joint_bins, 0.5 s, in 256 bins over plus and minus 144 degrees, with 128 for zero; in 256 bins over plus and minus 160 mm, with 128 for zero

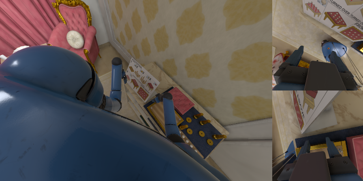R joints -30 15 71 15 -68 -41, 500 87 96, 15 36 -92, 92 -38 0, 56. L joints 34 12 102 0 -114 -34, 428 448 229, 0 0 -100, 0 -100 0, 94. Torso joints 832. Base. Camera 84 37 945, 40 27 -87, 57 -82 0

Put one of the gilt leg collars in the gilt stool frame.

128 130 117 129 136 125 152 128 128 128 128 128 128 255 128 128 128 128
